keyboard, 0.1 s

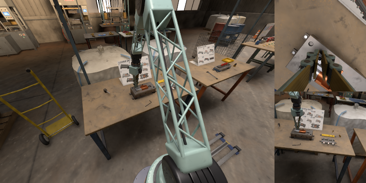R -14 663 847, 0 100 0, 56 0 83, 8. Base. Camera 775, 0 67 75, 100 0 0

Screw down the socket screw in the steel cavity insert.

> d1 w1 e9 x8
